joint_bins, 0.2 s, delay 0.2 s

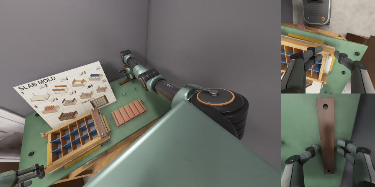R joints 57 12 32 6 -89 -7, 666 -363 867, 2 -1 -100, 100 -5 2, 45, tips 0 -32 145, 12 30 146, -12 30 146. L joints -4 68 137 77 -98 -44, 337 310 986, 0 -13 -99, -2 99 -13, 28, tips 0 23 145, 12 -22 146, -12 -22 146. Torso joints 729. Base. Camera 111 -46 1482, 46 -38 -80, -63 -77 0

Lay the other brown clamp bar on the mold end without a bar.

128 128 128 128 128 128 51 128 137 125 128 121 126 128 122 126 128 128 128 128 128 128 56 128 128 128 128 128 128 128 128 128 128 128 128 128
